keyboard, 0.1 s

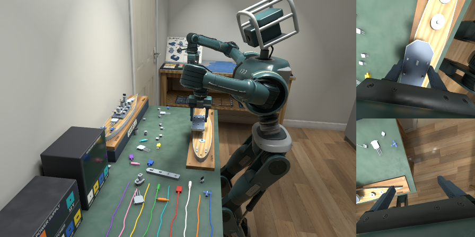R 96 425 1631, 1 100 0, 13 0 99, 110. L 122 559 1214, -1 100 0, 100 1 -10, 62. Base. Camera 655, 1 42 91, 100 -3 0

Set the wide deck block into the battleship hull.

L> d7 f9 w5 x5
